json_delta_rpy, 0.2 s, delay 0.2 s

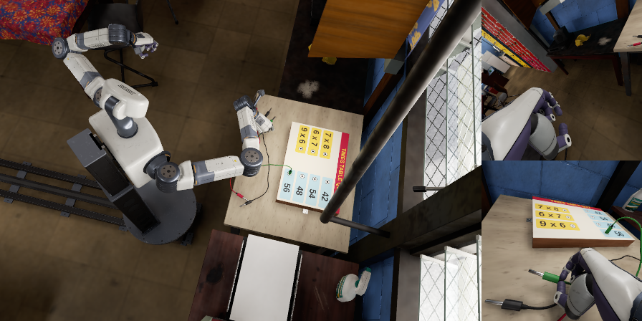R 648 -187 33, 34 4 -94, 11 -99 0, 0, tips 17 36 106, 19 53 107, 7 44 65, -10 42 58, -21 41 53. L 349 350 292, 0 0 -100, -99 -10 0, 7, tips 17 -31 106, 18 -63 108, 6 -43 74, -10 -41 66, -22 -39 60. Base. Camera -61 -777 1682, 27 29 -92, 78 -63 3

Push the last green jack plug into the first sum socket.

{"right": {"position": {"x": 1.0, "y": -1.9, "z": 17.8}, "rotation": {"roll": -2.1, "pitch": 2.0, "yaw": 2.0}}}
